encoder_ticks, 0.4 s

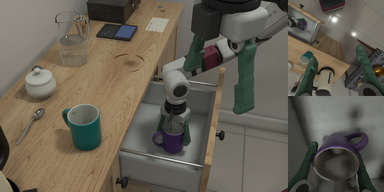R joints 5 34 64 -144 73 -39, 342 -386 641, -1 0 -100, 42 -91 -1, 90. L joints 114 1 2 -156 108 -156, 524 -48 1146, 0 0 -100, 0 100 0, 100. Torso joints 738. Camera 796 225 1421, -38 -68 -63, -87 49 0
2101,2439,2772,412,2882,1608,90,3340,2061,2066,275,3276,272,100,738

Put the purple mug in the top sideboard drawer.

2110,2429,2736,405,2854,1594,100,3315,2060,2118,272,3302,285,100,738
